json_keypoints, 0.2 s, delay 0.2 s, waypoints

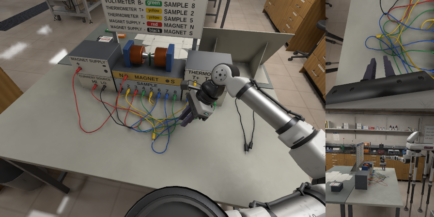R 622 17 108, -20 46 -87, 94 35 -3, 22. Base. Head 12 49. Camera 246 16 594, 65 14 -75, 21 -98 0
{"arm": {"points": [645.6, -38.2, 212.4, 602.1, 9.4, 109.1, 641.2, 23.8, 107.7]}, "base": [0.0, 0.0, 0.000], "head": [0.209, 0.849]}

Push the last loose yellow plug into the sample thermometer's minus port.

{"arm": {"points": [663.2, 42.7, 210.0, 601.8, 60.4, 106.3, 627.3, 93.4, 105.2]}, "base": [0.0, -0.1, 0.000], "head": [0.211, 0.847]}
